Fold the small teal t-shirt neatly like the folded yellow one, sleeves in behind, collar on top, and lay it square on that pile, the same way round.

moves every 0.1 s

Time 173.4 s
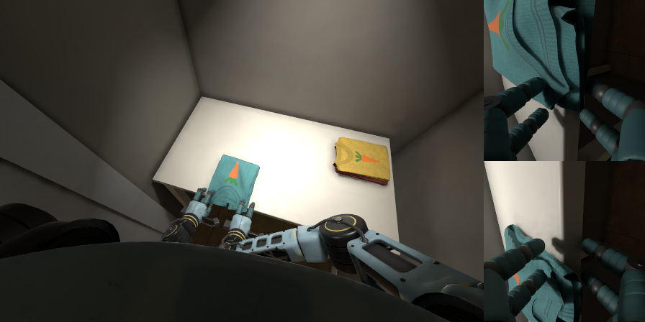C560 R502682300524558578483582445035t519474631i519525631m481526631r481473631e553610263 L464682312525557578483582445036t519526631i519473631m481475631r481525631e425606212

Rt500507499i500490498m500490498r500510498 Lt500484495i500525491m500524491r500476491
Rt500502501i500500501m500499501r500503501 Lt500487496i500520493m500519493r500481493
Rt500504499i500492498m500493498r500508498 Lt500494499i500513496m500508498r500492498
Rt500499501i500501501m500502501r500499501 Lt500501502i500505500m500495504r500501503
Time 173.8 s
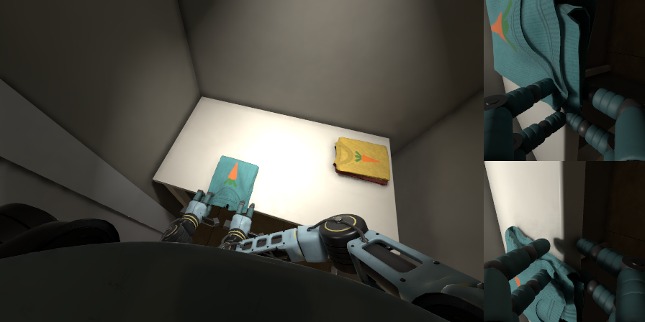C560 R502682300524557578483582445023t519479630i519519630m481519630r481479631e553610263 L464681312525557578483582445013t519513628i519484629m481495625r481508626e425606212

R500500500i500502501r500500501 L500501500
Ri500504501r500499501 Li500504500r500503502
Li500504500m500496502r500503502
Lt500500501i500503501m500497502r500504502
Rr500501500 Li500502501m500496502r500504502
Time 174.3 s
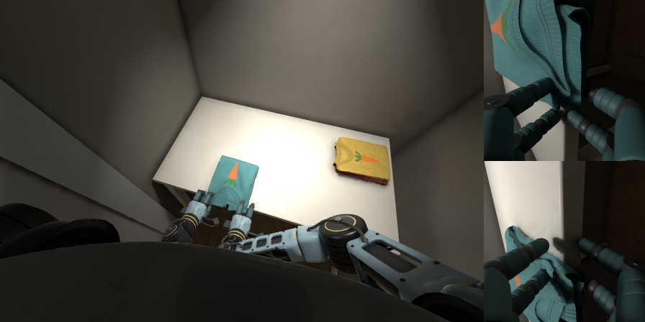C560 R502682300524557578483582445028t519477631i519522631m481521631r481477631e553610263 L464681312525557578483582446017t519516630i519483630m481489629r481511629e425606212

Li500502500
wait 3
Rr500501499
R501500501r500502499 Li500502500
hold
Lr500501500
